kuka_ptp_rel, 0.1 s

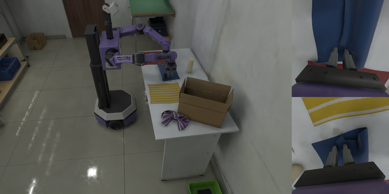R joints 117 39 51 81 89 88 96, 583 -261 29, 0 1 -100, -100 0 0, 20. L joints 106 -3 64 56 101 83 -63, 572 -77 28, 0 -17 -98, -100 0 0, 20. Torso joints 559. Base. Camera 240 -1696 1102, 6 73 -68, 100 -9 -1

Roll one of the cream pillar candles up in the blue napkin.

R: PTP_REL {A1 1.54, A2 0.10, A3 -0.03, A4 0.19, A5 0.10, A6 1.60, A7 -0.75}
L: PTP_REL {A1 1.99, A2 1.25, A3 -0.01, A4 1.80, A5 0.73, A6 0.76, A7 -0.06}
